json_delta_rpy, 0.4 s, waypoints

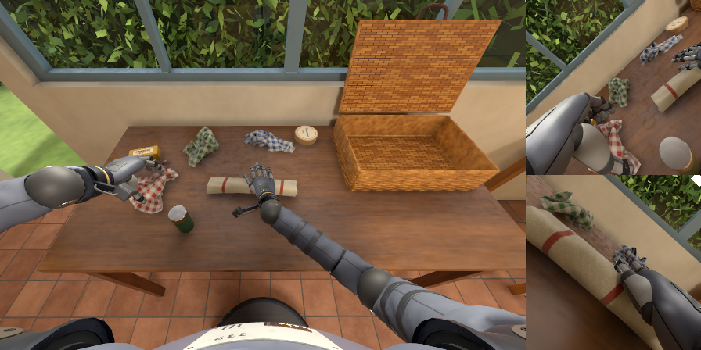R 565 19 -4, 38 7 -92, 91 17 38, 30, tips 56 103 75, 27 143 97, 4 153 102, -18 145 97, -40 123 85. L 452 319 204, 17 -3 -99, -97 17 -17, 80, tips 15 1 125, 21 -94 125, 4 -94 125, -13 -95 122, -27 -93 108. Base. Head 0 52. Camera 124 0 664, 62 0 -79, 0 -100 0

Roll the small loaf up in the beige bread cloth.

{"right": {"position": {"x": 1.3, "y": 0.9, "z": 19.1}, "rotation": {"roll": -0.5, "pitch": 0.2, "yaw": -0.1}, "thumb": {"thumb_x": -0.5, "thumb_y": 0.3, "thumb_z": -0.4}, "index": {"index_x": -0.1, "index_y": 0.0, "index_z": -0.1}, "middle": {"middle_x": 0.0, "middle_y": 0.4, "middle_z": -0.3}, "ring": {"ring_x": 0.2, "ring_y": -0.8, "ring_z": 0.7}, "little": {"little_x": 0.1, "little_y": 0.0, "little_z": -0.1}}, "left": {"position": {"x": 0.4, "y": -0.1, "z": -0.5}, "rotation": {"roll": 0.0, "pitch": 0.2, "yaw": 0.3}, "grip": 0.84, "thumb": {"thumb_x": 0.2, "thumb_y": -0.3, "thumb_z": -0.2}, "index": {"index_x": -0.1, "index_y": 0.1, "index_z": -0.1}, "middle": {"middle_x": 0.1, "middle_y": -0.7, "middle_z": 0.0}, "ring": {"ring_x": 0.2, "ring_y": 0.6, "ring_z": -0.2}, "little": {"little_x": -0.6, "little_y": -2.9, "little_z": -1.3}}, "base": {"forward": -0.1, "left": 0.0, "turn_left": 0.0}, "head": {"pan": -0.2, "tilt": 0.0}}
